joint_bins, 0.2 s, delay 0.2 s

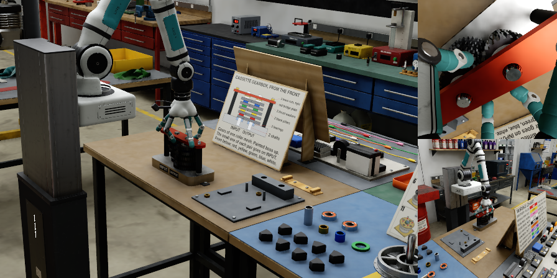R joints 6 23 140 2 16 -7, 398 -31 123, 3 0 -100, 100 -1 3, 64, tips 0 -40 142, 112 -37 129, 23 32 142, -23 33 142, -113 -37 129. Torso joints 839. Base. Camera -803 -1834 817, 56 77 -31, 81 -59 2

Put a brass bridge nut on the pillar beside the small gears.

132 110 130 127 144 117 67 128 133 126 128 128 128 125 123 125 131 124 125 128 128 128 128 128 128 128
